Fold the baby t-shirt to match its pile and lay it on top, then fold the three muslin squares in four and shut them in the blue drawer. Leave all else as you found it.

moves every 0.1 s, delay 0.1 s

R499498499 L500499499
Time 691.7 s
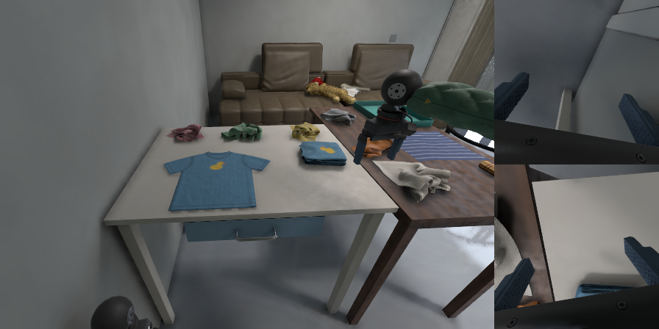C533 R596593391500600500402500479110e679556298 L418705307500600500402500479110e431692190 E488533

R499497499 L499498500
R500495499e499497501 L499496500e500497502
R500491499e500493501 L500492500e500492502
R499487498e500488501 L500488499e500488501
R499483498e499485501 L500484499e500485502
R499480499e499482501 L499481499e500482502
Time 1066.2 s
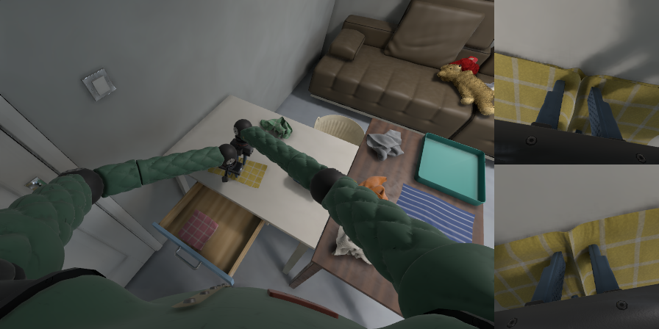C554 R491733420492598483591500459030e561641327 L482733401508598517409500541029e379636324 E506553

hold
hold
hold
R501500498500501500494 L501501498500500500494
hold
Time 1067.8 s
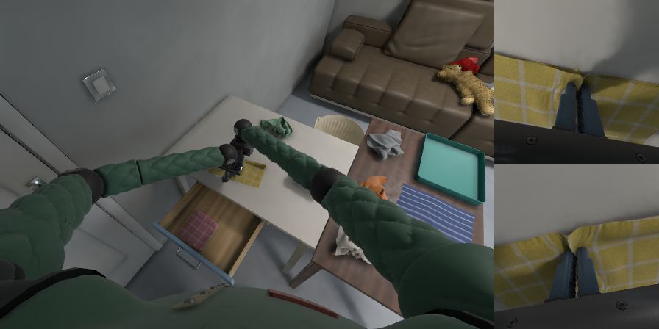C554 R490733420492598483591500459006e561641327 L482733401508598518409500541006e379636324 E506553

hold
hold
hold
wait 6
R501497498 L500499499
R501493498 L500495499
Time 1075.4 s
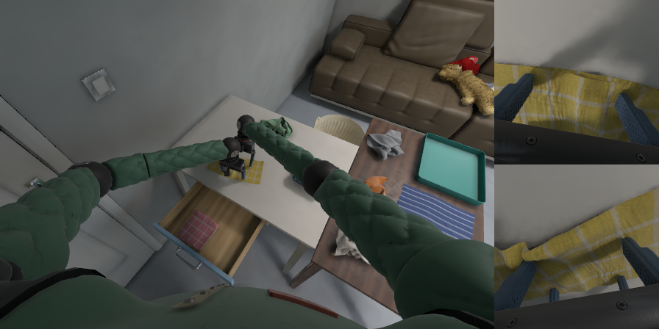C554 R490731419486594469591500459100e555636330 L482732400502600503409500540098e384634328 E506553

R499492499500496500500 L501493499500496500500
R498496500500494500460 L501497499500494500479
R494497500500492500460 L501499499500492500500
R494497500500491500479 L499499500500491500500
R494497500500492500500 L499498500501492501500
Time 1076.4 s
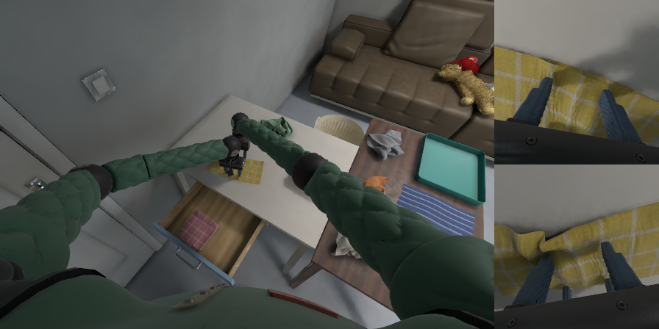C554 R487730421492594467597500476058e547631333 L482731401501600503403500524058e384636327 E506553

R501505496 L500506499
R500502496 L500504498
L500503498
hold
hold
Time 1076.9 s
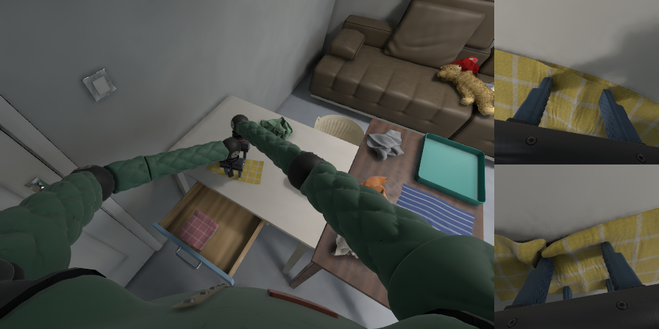C554 R487733421492594467597500476058e543630333 L482733401501600504403500524058e386637327 E506553

R502499497
hold
hold
R502499496500500500492 L500503498500500500492
hold
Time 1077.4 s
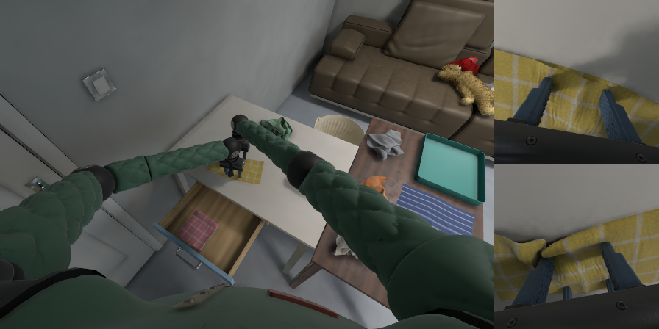C554 R487733421491594467597500476058e542630334 L482733401501600503403500524056e386637328 E506553

R502499496500500500492
R502499496500500499490
hold
R503499496500500500495 L500503498500500500496
hold
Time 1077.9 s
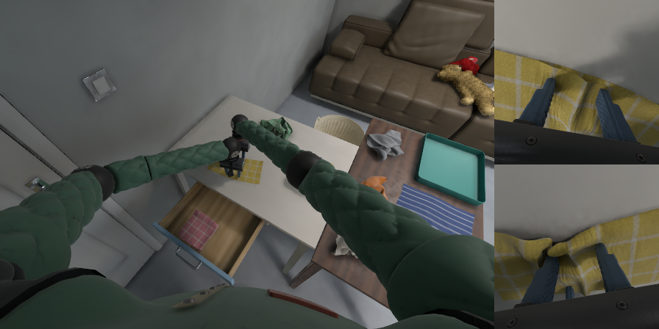C554 R486732421492594467597500476043e542630334 L482733401501600503403500524047e386637328 E506553

R503499495500500500504
hold
R501499496500500499493 L501503498500500500493
hold
hold
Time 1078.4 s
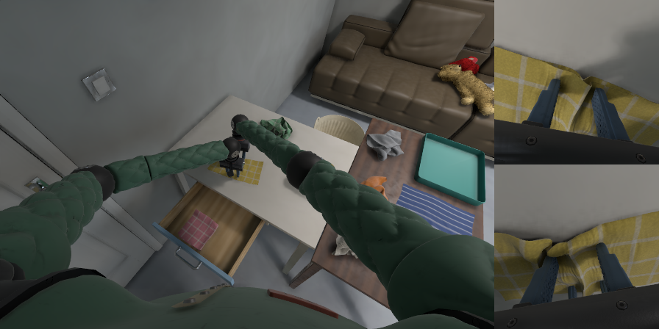C554 R486732421492594467597500477047e542630334 L482733401501600503403500524040e386637328 E506553

R502499495
hold
hold
L500503498500500500503
R502499495500500500495 L500503498500500500496
hold
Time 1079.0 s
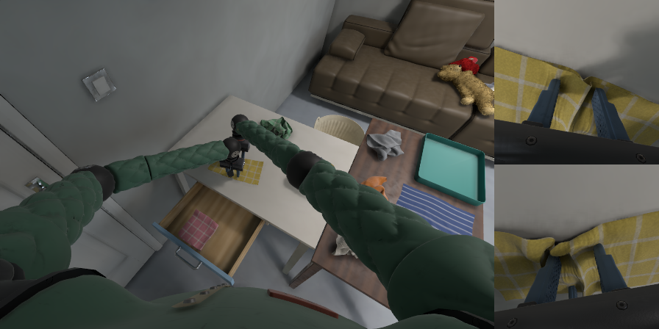C554 R487732421492594467597500477040e542630334 L482733401501600503403500524040e386637328 E506553

hold
hold
R503499496500500500494 L500503498501500500493
hold
hold
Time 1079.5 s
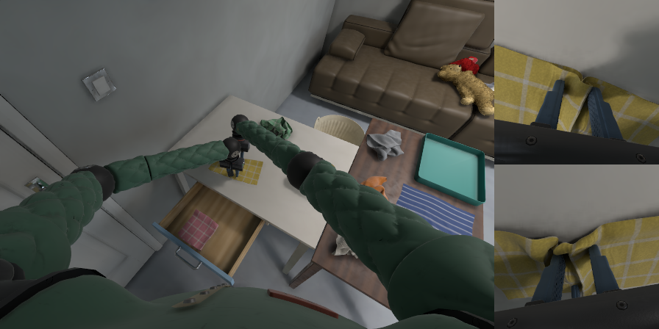C554 R487733421491594467597501477030e543630334 L482733401501600504403500524030e386637327 E506553

hold
R502499496500501499495 L500503498500500500495
hold
hold
hold
R503499496500500500494 L501503498500500500494
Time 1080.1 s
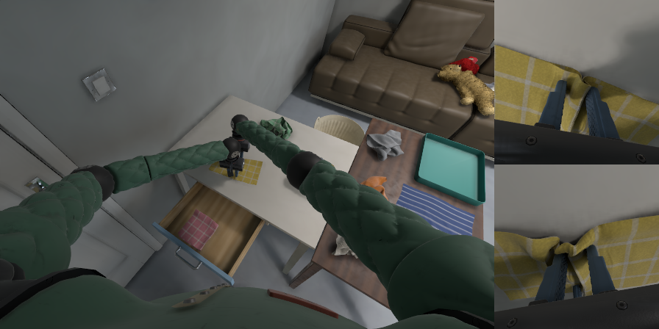C554 R486732421492594467597500476025e543630334 L482733401501600504403500524025e386637327 E506553

hold
hold
hold
R502499496500500500495 L500503498500500500494
hold
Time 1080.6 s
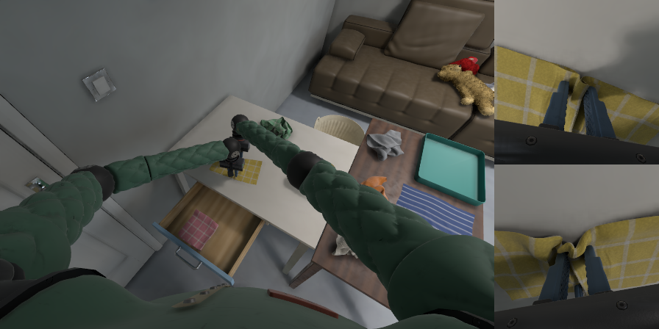C554 R487733421492594467597500476015e543630334 L482733401501600504403500524015e386637327 E506553

hold
hold
R503499495500500500494 L501503498500500500494
hold
R502499496
hold
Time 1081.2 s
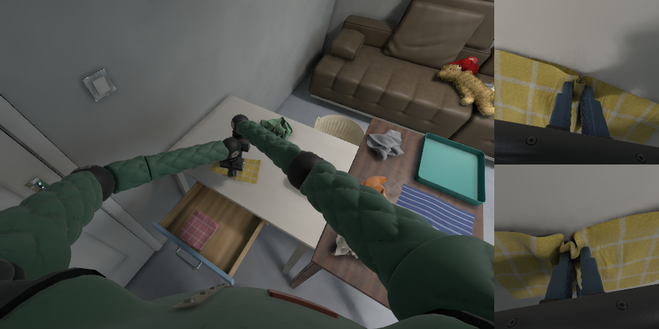C554 R487733421491594467597501477010e543630334 L482733401501600504403500524012e386637327 E506553

R502499496500500499496
hold
R502499496500500500500
hold
hold
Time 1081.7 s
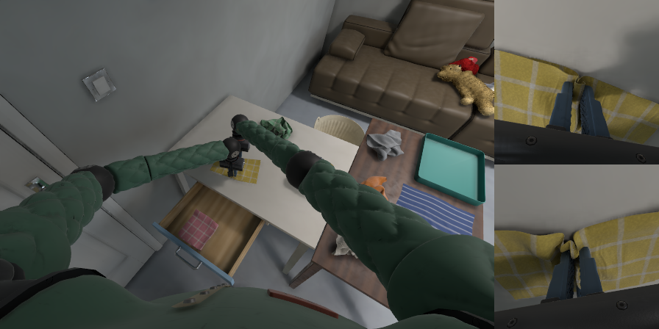C554 R487733421492594467597500477009e542630334 L482733402501600504403500524012e386637328 E506553

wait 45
L501503498500500500494
L501503498500500500494
L501503498500500500494
L500503498500500500495
L500503498500500500495
hold
hold
hold
R502498496 L500502498
R501497496 L500500498
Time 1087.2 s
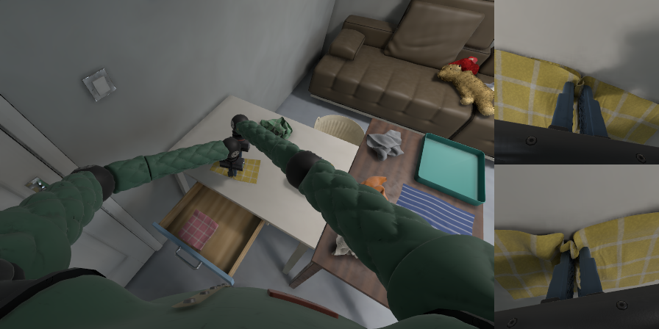C554 R487732421492594467597500477009e542630334 L482733402501600503403500524009e386637328 E506553

hold
hold
R502495496 L500497498
R502493497501501500500 L500494498501500500500e503497504
R502489497502501500500 L501490498e500496504
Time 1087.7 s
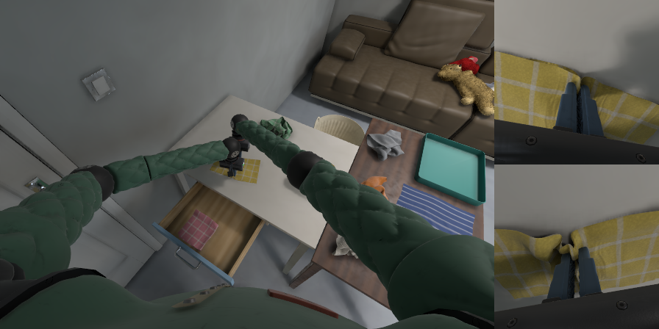C554 R487732421492594467597500477004e543630333 L482733401501600503403500524003e385637327 E506553

R501485497502501500495 L501486498502501500500e499496504
R502483498502501500500e498499501 L500483499502501500500
R501481499502501500500 L500481500502501500500
R501481497502502500500 L500480499502502499500
R502479497502503499500 L500479498502503499500
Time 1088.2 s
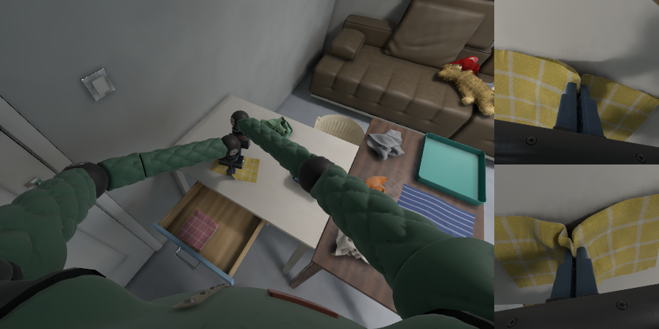C554 R487725421492595470597500475002e552634331 L481726401501600507403500525003e381634327 E506553

R503475497502503500500 L500476498502503500500
R504472497502504500500 L501473498502504500500
R504470496502505500500 L501470497503505499500
R504470495502506499500 L500470497503505499500
R504470495502506499500 L501470497502505499500e493487505
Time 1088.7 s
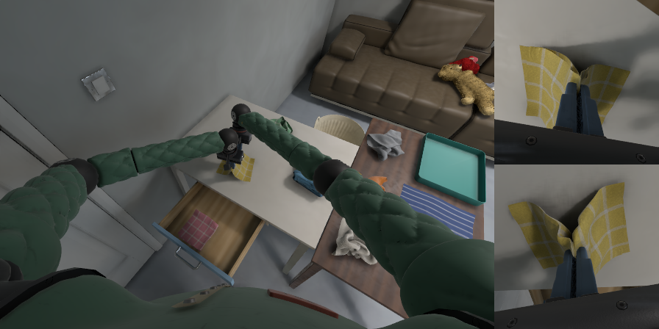C554 R488713420491596475595500468002e564636330 L481713400503599511405500531003e376629327 E506553

R504472495502505499500 L501471497502505499500
R504475496502504499500e503498501 L500475497502505500500
R504478496502504500500 L501479497501505500500
R502485497501503500500 L501484498501503500500
R503490498500502500500 L501488498501502500500
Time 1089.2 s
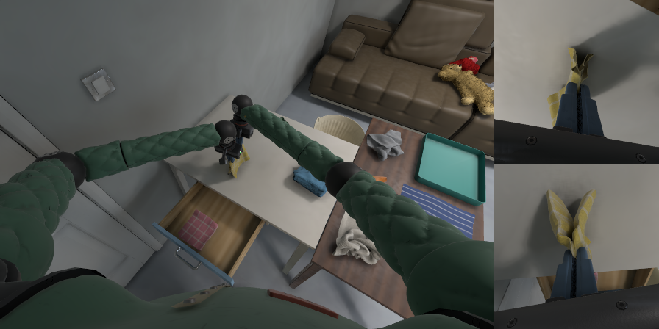C554 R490699418490597480591501459002e574637329 L481699399506599514409500541003e370623329 E506553

R501494498
L500497499
hold
hold
hold
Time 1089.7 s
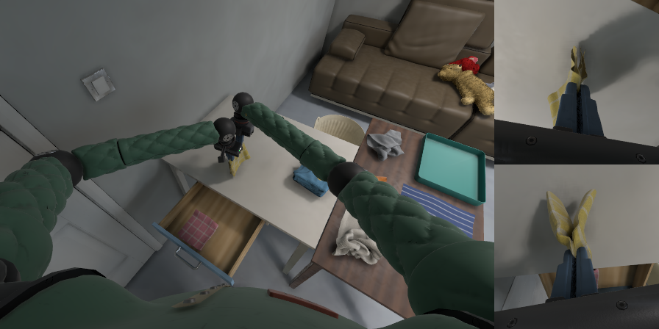C554 R490697418490597479591500458002e574636329 L481697399506599515409500542003e370622329 E506553

hold
hold
hold
hold
hold
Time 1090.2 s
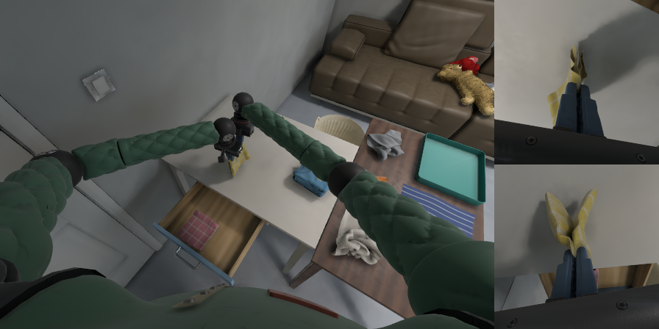C554 R490697418490597479591500458002e574637329 L481697399506599515409500542003e370622329 E506553

hold
hold
hold
hold
hold
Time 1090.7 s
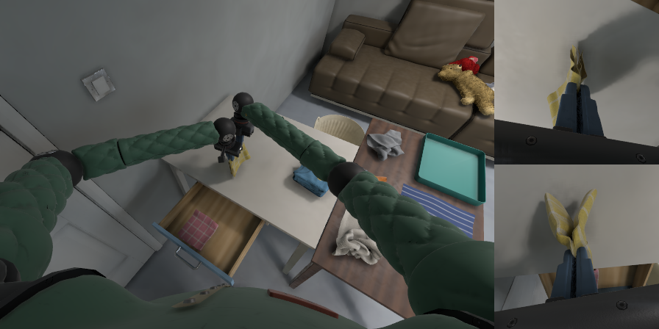C554 R490697418490597479591500458002e574637329 L481697399506599515409500542003e370622329 E506553

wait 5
R501498496 L501498495
R501497492501501499500 L500497491500501499500
R500496485 L499496486
R499494480 L499494481
R499494476500501500500 L499494476501501499500
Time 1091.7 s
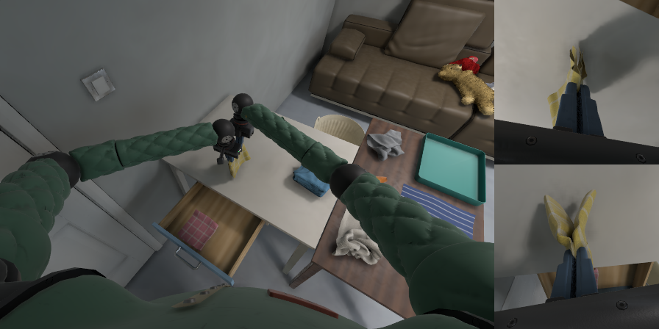C554 R490697414491598480591500458002e576638327 L481697396507599514409500542003e368622327 E506553

R500494474500502499500 L498494474501502499500
R499496471500502499500 L498496472500502499500
R499497470500502499500 L498497470500502499500e491499493
R499498468 L498498468e490499492
R499499464500501499500 L498498465500502499500e490500490
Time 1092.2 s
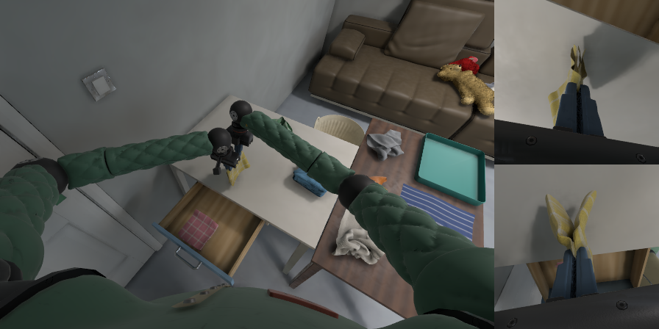C554 R489695401492598481589499455002e583643321 L479695383509598515411502545003e361622322 E506553

R500499459500501498500e506515483 L498500459499502499500
R500500454 L498500454499502499500
R499500450499501499500 L499501450500502499500
R500501448499502498500e519503490 L499501448500501498500
R500502445499502498500e520501491 L499502446499502498500
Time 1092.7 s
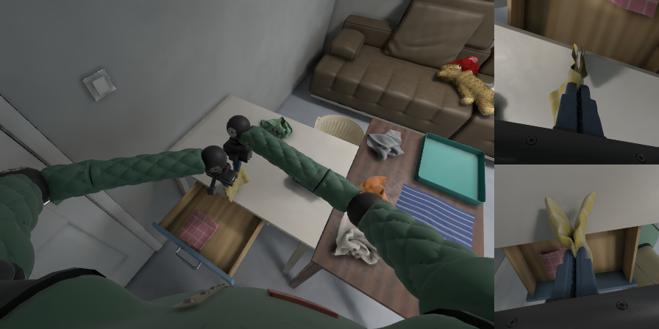C554 R488695379494598481588497453002e590652311 L478695361512598515412503548003e353623314 E506553

R501502447499502498500 L499502447
R500503447e514504488 L500503448499502499500
R500503450499501499500e516498495 L500503450499502498500
R501503456499502498500e512500494 L500503456499502498500
R502504460 L501503461499502498500
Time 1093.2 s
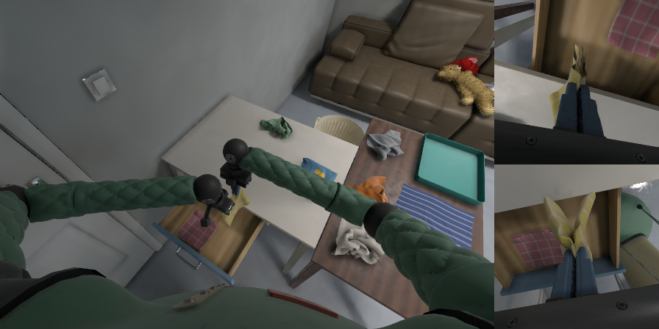C554 R487697352496598481587494451002e601653305 L477697334515598513414507550003e347626304 E506553

R502506465498501498500 L501505466499502498500e495502490
R503508469498501498500 L501508469e496503491
R502511470498501498500 L501511471499502498500
R502514473499501498500 L502514472498502498500
R502517474499501498500 L501517474498502498500
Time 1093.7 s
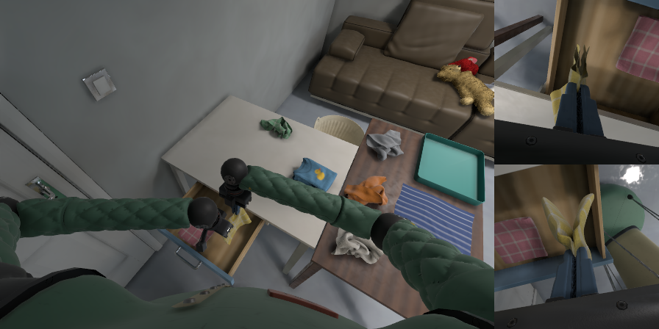C554 R488702333500598478585489449002e605658296 L477702316520597511416511553003e344629295 E506553

R503518476499501498500 L502518477499501498500
R503518482499501498500 L502518482499501498500
R503518486499501498500 L503518485499501498500
R504520489499500498500 L503519489499501498500
R504521492499500498500 L503521492499500498500e503505498
